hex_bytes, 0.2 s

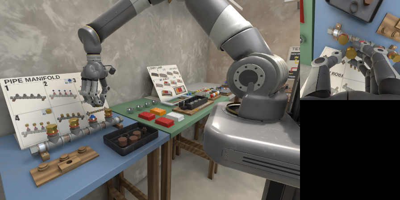R -240 195 686, 0 100 0, -43 0 -90, 28, tips 0 -24 175, 30 14 176, 0 28 179, -30 13 175. Base. Camera 1199, 0 27 96, 100 1 0

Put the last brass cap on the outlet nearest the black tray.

7FF8B280A80480C2FDE97800800800800800800800800800800800800800800800
